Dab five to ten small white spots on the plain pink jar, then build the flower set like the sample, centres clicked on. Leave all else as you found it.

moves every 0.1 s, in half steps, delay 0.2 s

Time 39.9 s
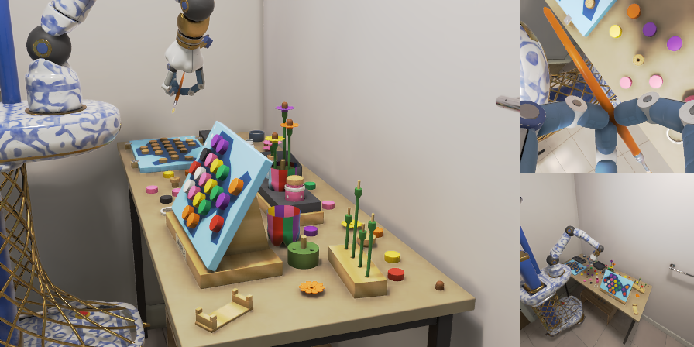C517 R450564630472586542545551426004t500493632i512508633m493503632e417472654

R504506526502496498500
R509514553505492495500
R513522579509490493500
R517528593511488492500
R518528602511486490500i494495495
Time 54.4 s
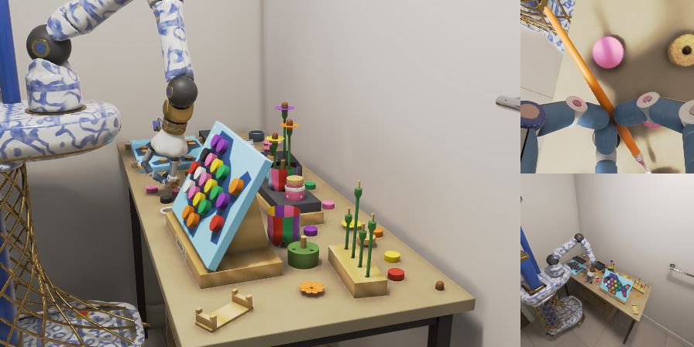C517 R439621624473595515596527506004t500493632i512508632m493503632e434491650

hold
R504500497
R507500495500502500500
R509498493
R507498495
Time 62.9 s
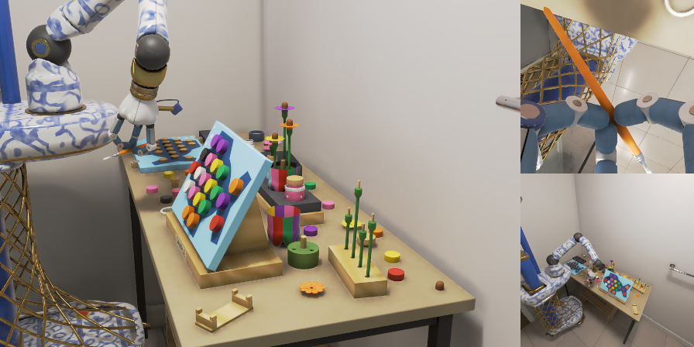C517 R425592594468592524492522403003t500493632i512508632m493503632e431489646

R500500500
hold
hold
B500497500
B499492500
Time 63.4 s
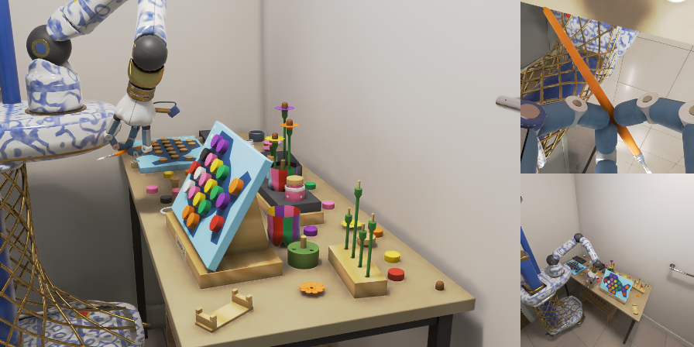C517 R425592594468592523491521403003t500493632i512508632m493503632e431489646

B499485500
B498479499
B498474499
B498469499
B498465500
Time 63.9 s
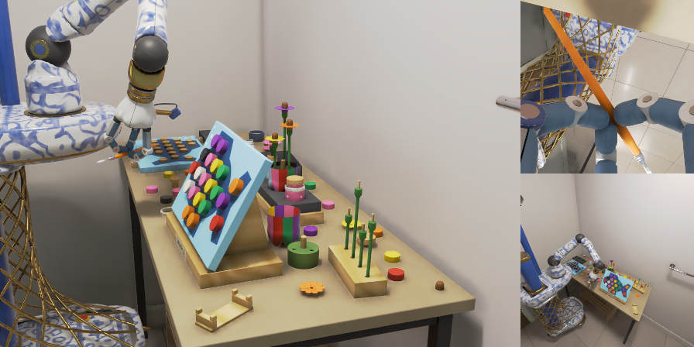C517 R427592585468592523491521403003t500493632i512508632m493503632e434489638

B497460499
B496457499
B496454499
B496451499
B496449499
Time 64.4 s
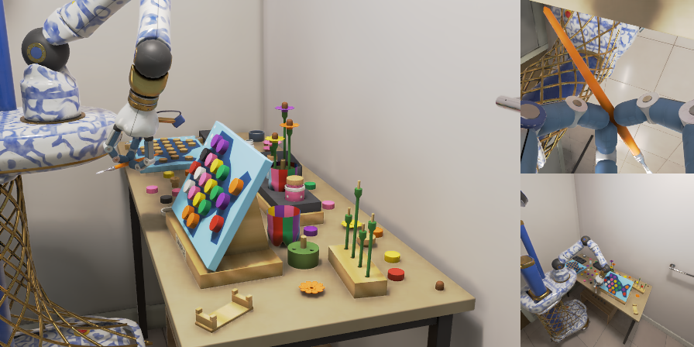C517 R431592566469592523491521403003t500493632i512508632m493503632e438489621

B496448499
B496449499
B496449499
B496450499
B497451499
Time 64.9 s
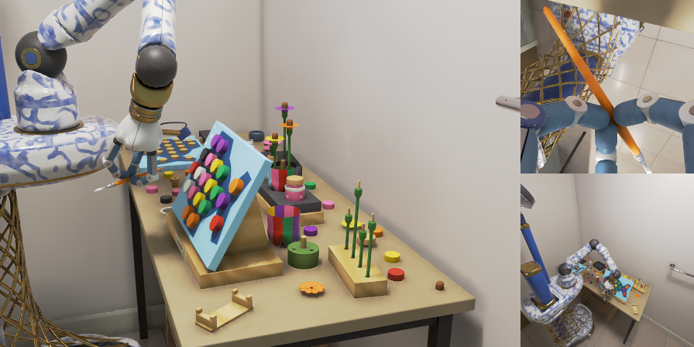C517 R438592536469592523490521403003t500493632i512508632m493503632e446489588

B497454499
B497457499
B497461499
B497465499
B497470499
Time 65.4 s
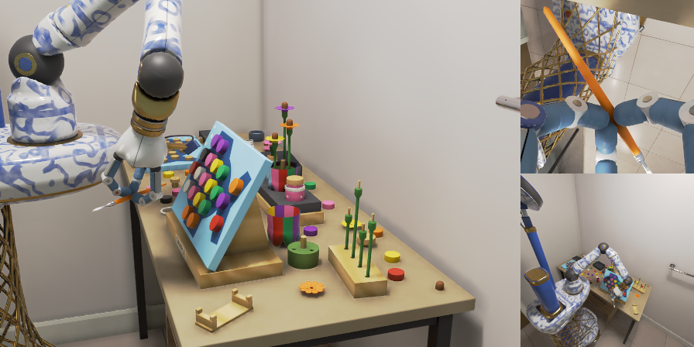C517 R444592513469592523490521403003t500493632i512508632m493503632e451489568

B498475500
B499480500
B499486500
B499492500
hold
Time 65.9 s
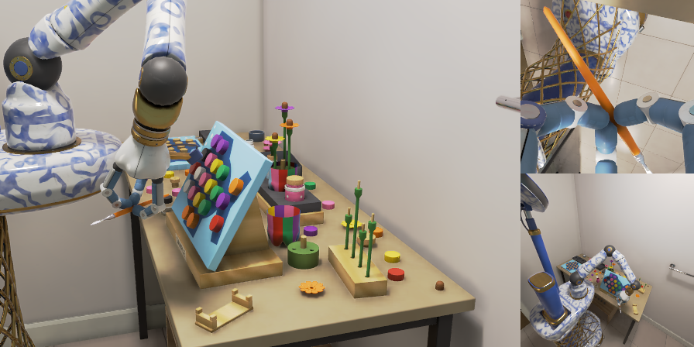C517 R447592499469592523490521403003t500493632i512508632m493503632e455489551

hold
R521500491
R543500478
R566500467
R583500458
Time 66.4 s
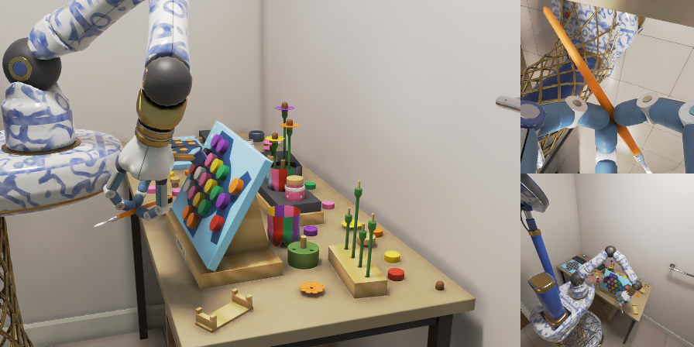C517 R452592496469592523490521403003t500493632i512508632m493503632e456491549

R589500455
R589504455i493495495m507497495
R583522456t500505497i492495495
R577544461t500506496i492494494m508497494
R560566469
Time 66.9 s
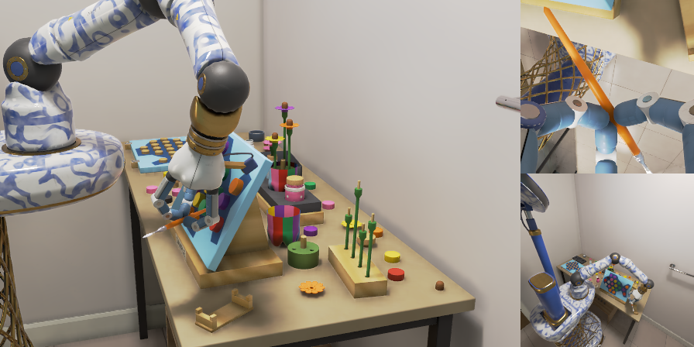C517 R475593484468592523489521403003t500493632i512508632m493503632e461507538

R541584478
R526596486500502498500
R515594492
R507578495
R502554498
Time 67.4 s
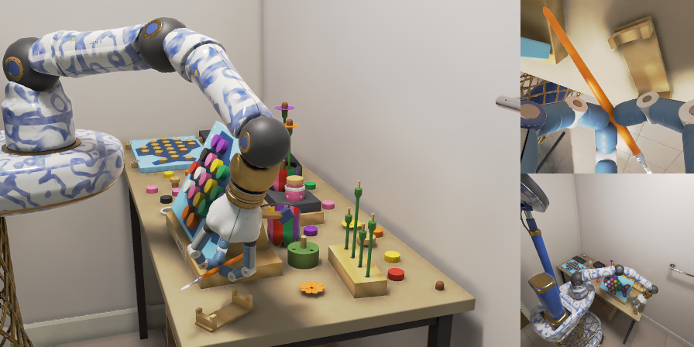C517 R485613479468592524489521403003t500493632i512508632m493503632e462525528

R500528500t500505497i493495496m507497496
Rt500504497i494496496m505498496
R500500500
hold
hold
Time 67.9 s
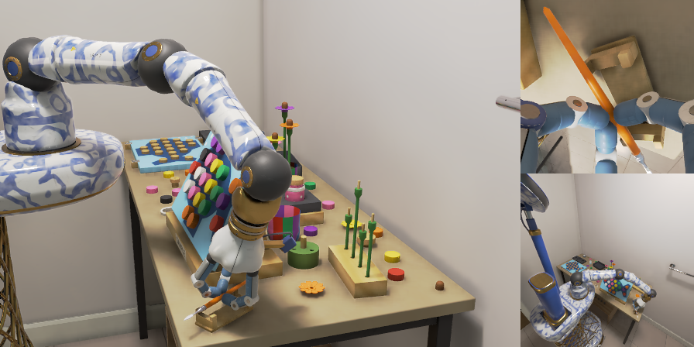C517 R486623479469592524489521403003t500493632i512508632m493503632e461534525

R500500498500502500500
R500502498500506502500
R501504496498506502500
R501504496498506500500
R502506498498506500500
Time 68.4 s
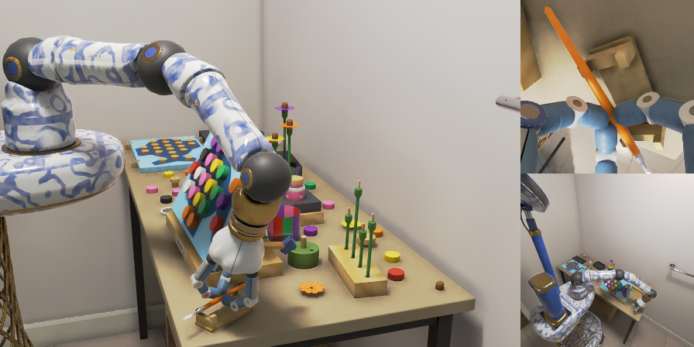C517 R486623478469592524486520403004t500493632i512508632m493503632e461535524

R502508498498506500500
R502510500500504500500
R500510500
R500506500
R500502500
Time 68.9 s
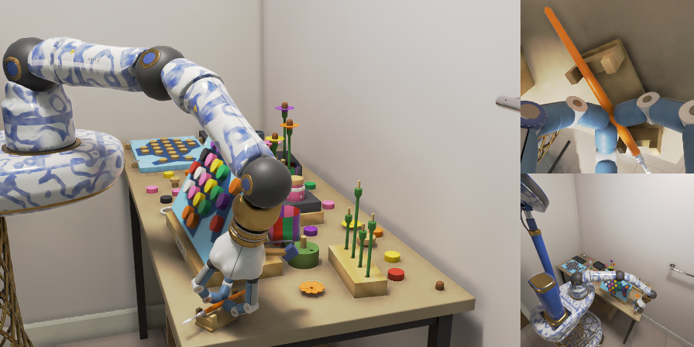C517 R486626478470592525482520404004t500493632i512508632m493503632e460537523

hold
hold
Rt500502499i497498498m503499498
Rt500500501i499500500m501500500
Rt500499500i501500500m499500500
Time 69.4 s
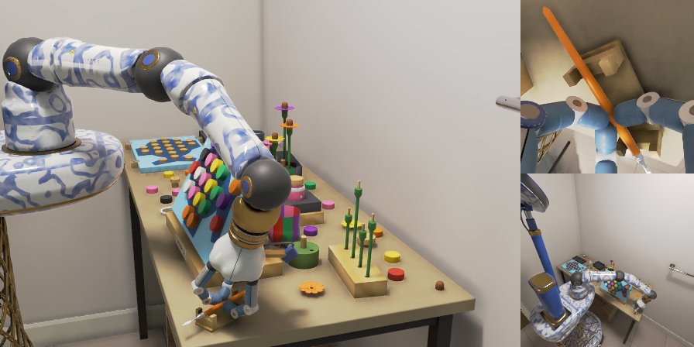C517 R486626478470592525482520404004t500493632i512508632m493503632e460537523

Rt500498500i501501500m498501500
Rt500497500i502501500
Rt500497500i503501500m497502500
Rt500490500i507503500m493505500
Rt500489500m492506501
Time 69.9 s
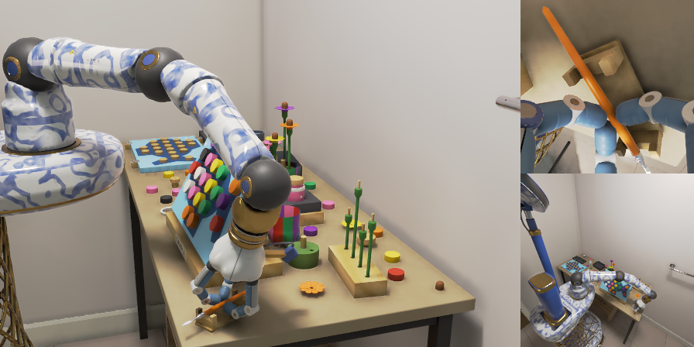C517 R486626478470592525482520404009t500490632i514509632m491504632e460537523

Rt500493500i503501500m495504501
Rt500499500i499499500
R502492498i497498500
R505480495i497498500
R507468493
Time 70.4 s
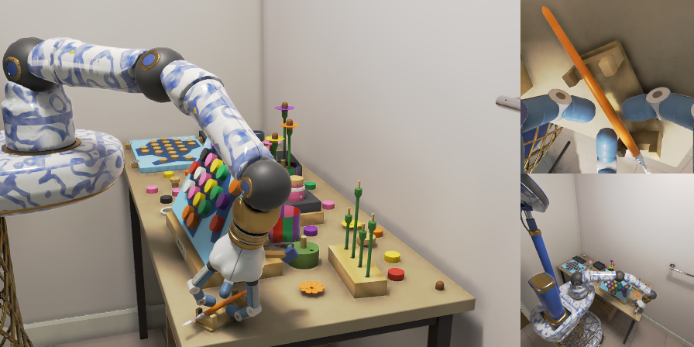C517 R486626478470592525482520404023t500481632i519511632m484509633e460537523

R507462495
R504462497i499500500e503486508
R502464500e503482506
R500474500e501484506
hold
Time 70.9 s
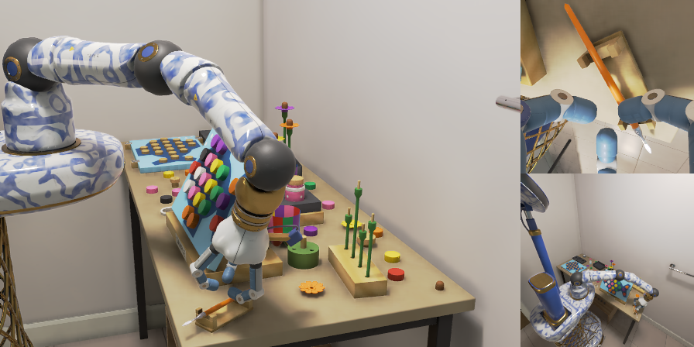C517 R488616477470592524482520404020t500482632i516509632m484509633e460533523

R500498500
hold
hold
Rt500497503i502501503m498501503
Rt500484511i514508511m486508511
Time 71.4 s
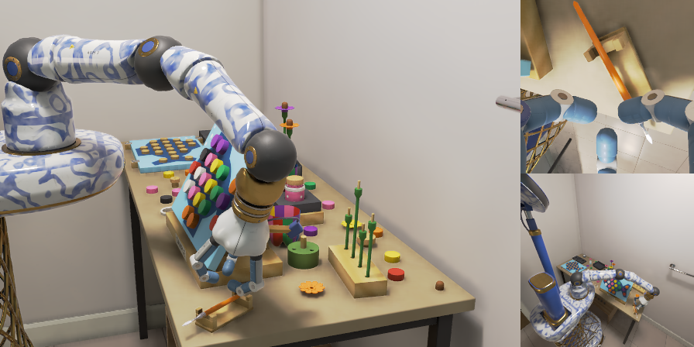C517 R488615476470592525482520404020t500482632i516509632m484509633e460532523

Rt500462517i534519517m466520517
Rt500446512i548527512m452528512
Rt500456504i543525503m457525503
Rt500470497
hold
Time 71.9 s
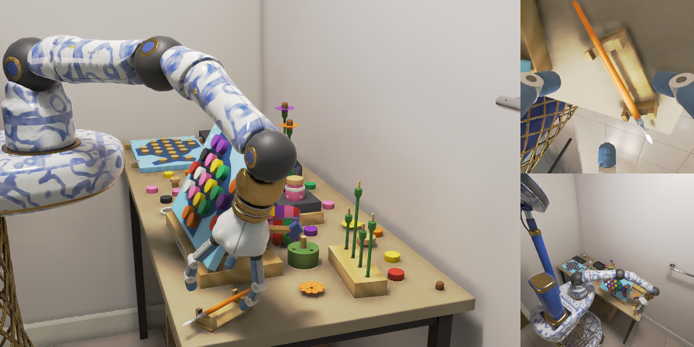C517 R488615476470592525482520404122t500431649i560534650m440534650e460532523

Ri504502499
hold
R500484500t500510500i495497500m505498500
R500460500t500514500i489494500m510495500
R500430502i490494500m510494500
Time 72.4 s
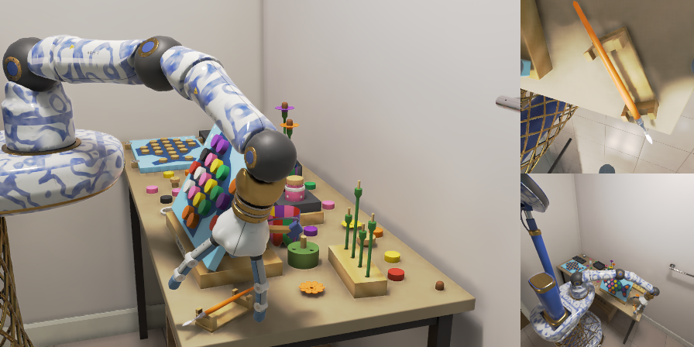C517 R488614476470592525482520404142t500418646i571541647m429541647e460532523

R500406502t500508500i491495500m509494500
R500392502t500505500i490494500m509494500
R500388502t500505500i490494500m509495500
R503388504500498500500t500505500i490494500m509495500
R503388504t500506500i491495500m510495500
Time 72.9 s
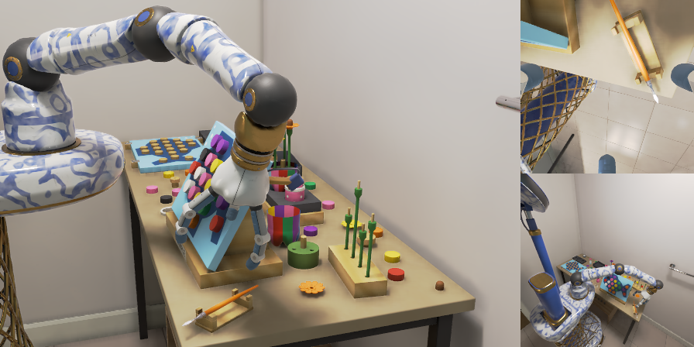C517 R488592477470592524482520404113t500435647i555532647m444532647e460520525

R505390507502496500500t500507500i496498500m504498500
R505392509502496500500t500508500i496498500m504498500
R511400521501492496500t500508500m503498500
R521420537503484494500t500499500i495497500m505497500
R534448556505476489500t500498500i499499500m501499500e508470541
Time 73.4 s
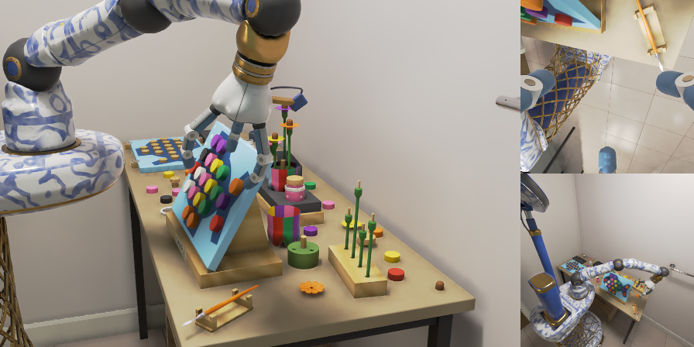C517 R490559479471593523487520403091t500446647i546526647m454527647e455505526

R542478567504470487500t500502500m501500500
R543494575502468486500
R541498577502466486500t500503500i496498500m504498500
R537500576502466486500t500505500i491495499m509494499
R534500574502466486500t500501500i501500500m499500500
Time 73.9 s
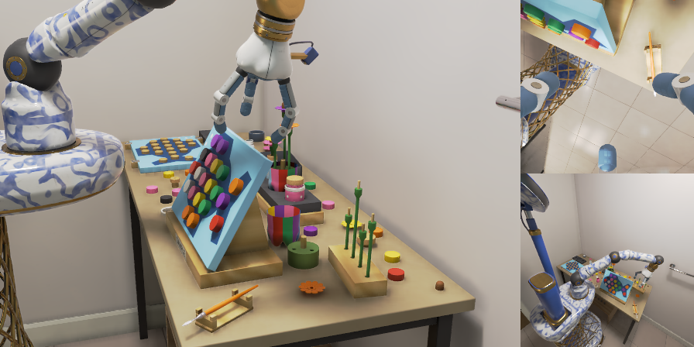C517 R501552497477596518516522404086t500448647i544525647m457525647e457496542

R530500573500466486500i503502500
R528498571500466486500
R526498569500466486500
R524498569500466486500
R519500568498466488500
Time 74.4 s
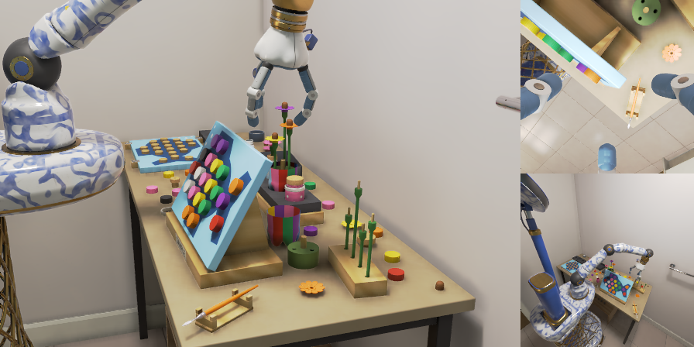C517 R509552515484598513546519413085t500449647i543525647m456525647e455488555

R515500567498466488500
R513500567498464488500
R511498565496464488500
R507498564497466490500e476480544
R505498564497466490500
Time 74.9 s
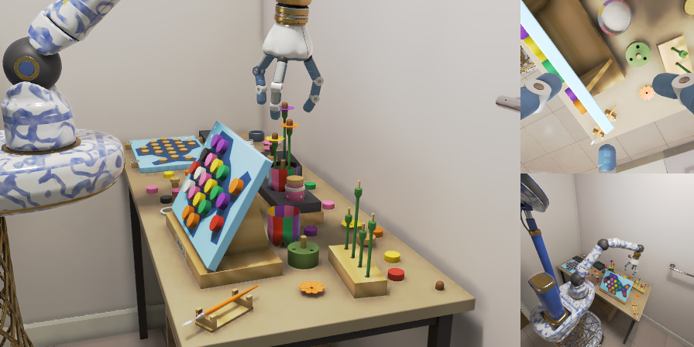C517 R514552533492599507574511434086t500449647i544525647m456525647e449481568

R502512558495466491500
R499534551495470493500
R499562538497478494500
R499590524497486496500
R499604510
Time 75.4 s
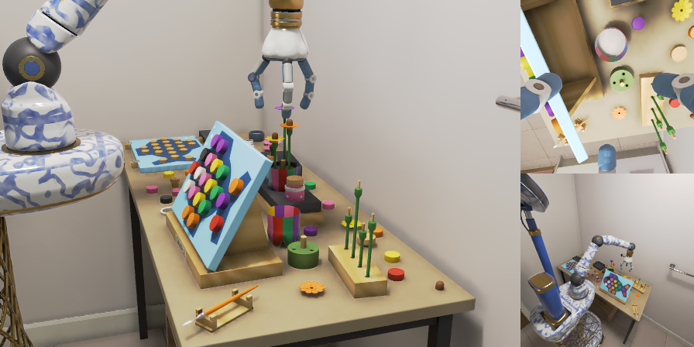C517 R515560550499600501592501460086t500449647i544525647m456525647e443476579

R499610504500498498500
R501610504500498498500
R498608502
R498594500
R498574500
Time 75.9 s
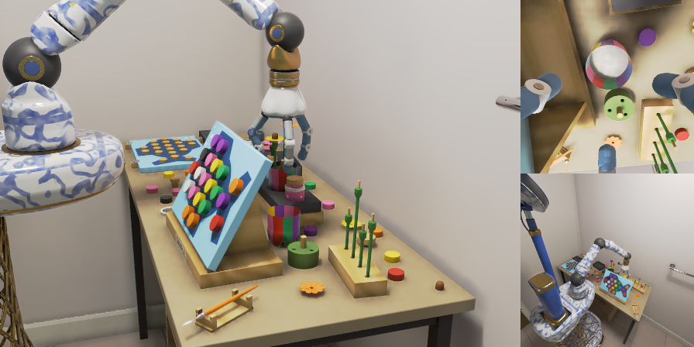C517 R515590552500600500593500464086t500449647i544525647m456525647e451485580

R500544500e517524504
R500516500
R500502500
hold
hold
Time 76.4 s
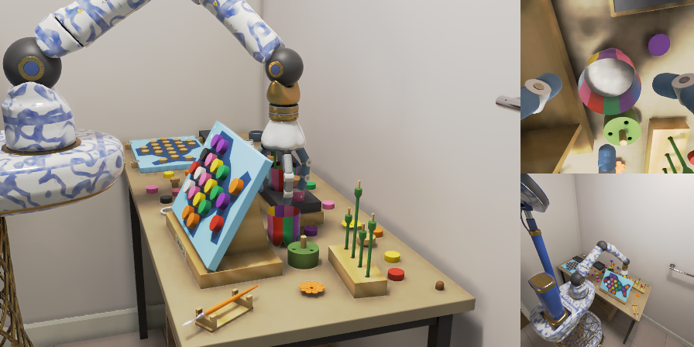C517 R515601552500600500593500463086t500449647i544525647m456525647e455490581

hold
R502518500500506500500
R502538500500512500500
R502546498500512500500
R502544498500508500500
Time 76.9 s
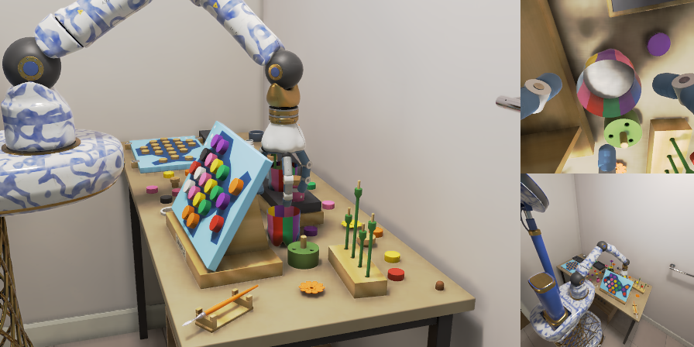C517 R515603552500600500592500461086t500449647i544525647m456525647e456491581

R500540500500504500500
R500532502
R500518500
hold
hold
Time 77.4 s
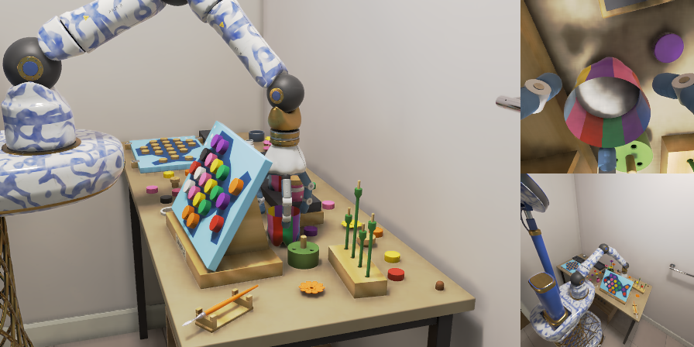C517 R515614552500600500590500456086t500449647i544525647m456525647e460498580

R498500500
Rt500503500i498499500m502499500
R500500500t500505500i496497500m504498500
hold
Rt500505500i496497500m504498500
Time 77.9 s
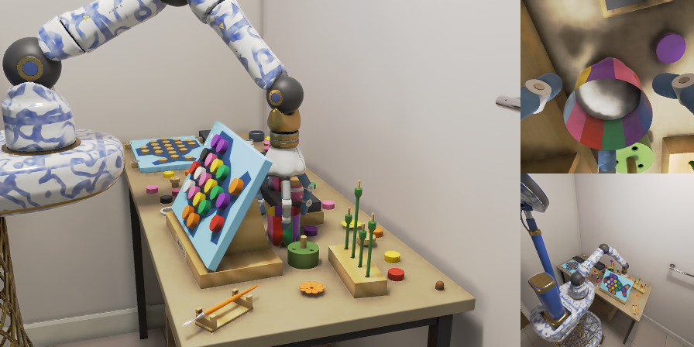C517 R515614552500600500590500456084t500450647i543525647m456525647e460498580

Rt500505500i496498500m504497500
Rt500505500i495498500m504497500
Rt500505500i495498500m505497500
Rt500505500i495497500m505497500
Rt500501500i500499500m505498500
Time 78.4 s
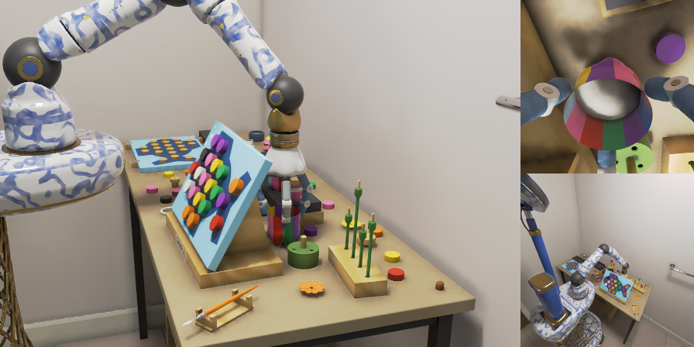C517 R515614551500600500590500456070t500458647i537522647m462521647e461498580

Rt500503499i496497499m504498499
Rt500507498i491495498m508495498
Rt500511498i486493497m511493497
Rt500510498i487493497
hold
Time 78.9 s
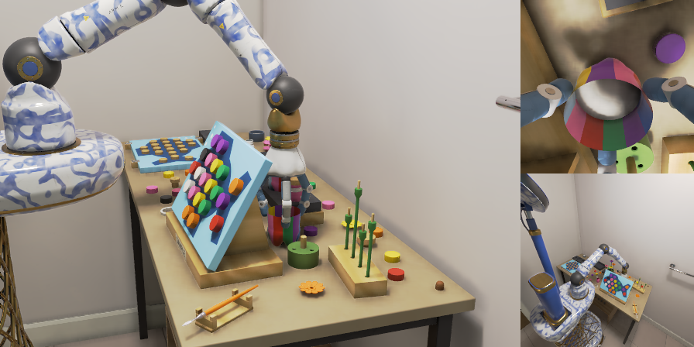C517 R515614551500600500590500456066t500460647i536521647m464520647e460498580

hold
R500474500m512494497
R500446500
R500418500
R500402502
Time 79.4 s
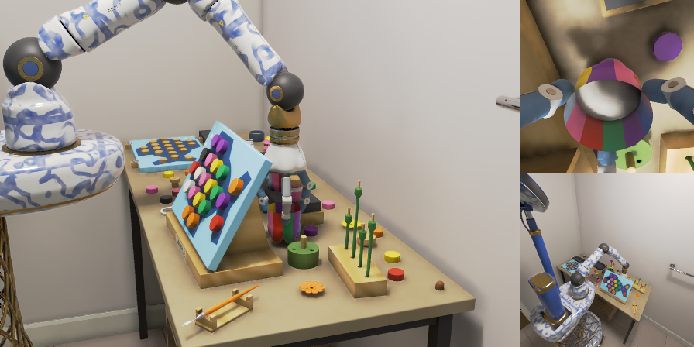C517 R515609551500600500590500456065t500460647i535521647m465520647e458495580

R499394504e461452511
R499392506
R499394508
R499394510
R498394512
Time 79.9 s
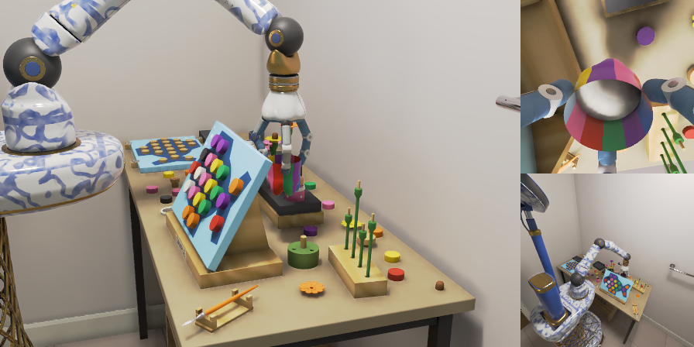C517 R515580553500600500590500456065t500460647i535521647m465520647e448482582

R497396519
R495398525
R495402535
R491414552
R485432571
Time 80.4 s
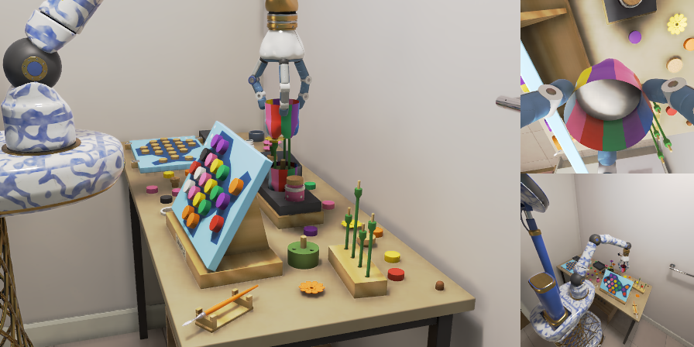C517 R514552559500600500590500456065t500460647i535521647m465520647e438472582

R484462587500498502500e470488532
R481488599
R480500606
R478500606
R478498604
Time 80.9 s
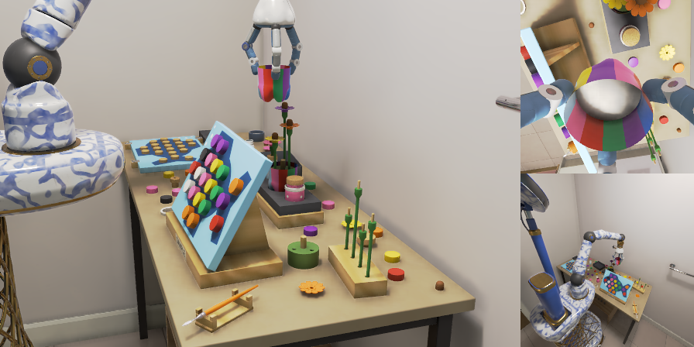C517 R510543580500600500590500456065t500460647i535521647m465520647e431469588

R480500602
R480500602502498500500
R481500597
R485500579i489492497m511494497
R490500556
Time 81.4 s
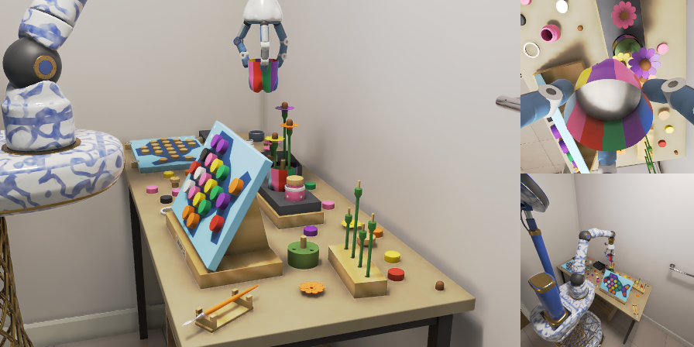C517 R504543611500600500590500457065t500460647i535521647m465520647e424469598

R494500527e496508517
R497500508e497506510
Re500500502
hold
hold
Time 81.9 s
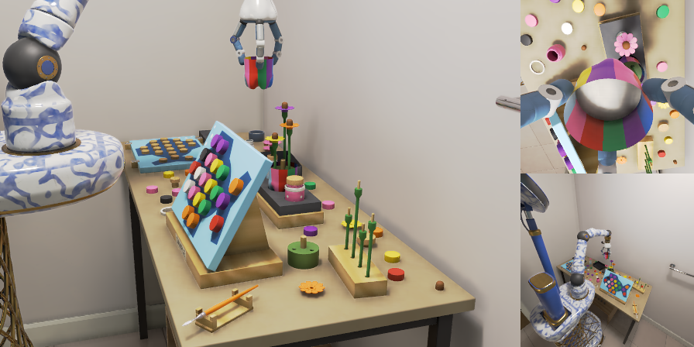C517 R502543619500600501590500457065t500460647i536521647m465520647e423471602

B500503500
B500510500
B500518500
B500526500
B500532500
